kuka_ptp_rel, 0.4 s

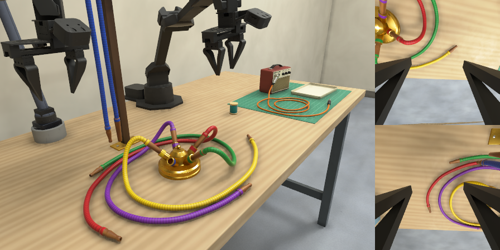R joints 52 23 57 1 103 52, 338 -108 234, -4 -2 -100, 0 100 -2, 66. L joints 26 37 33 -5 112 22, 518 259 233, 1 8 -100, 4 100 8, 66. Camera 880 -372 378, -57 72 -39, 79 61 -4

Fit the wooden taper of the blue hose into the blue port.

R: PTP_REL {A1 0.00, A2 0.00, A3 -0.01, A4 0.00, A5 0.11, A6 0.00}
L: PTP_REL {A1 -1.21, A2 -0.84, A3 2.71, A4 4.87, A5 -0.85, A6 -6.60}
L: GRIP(58.4)
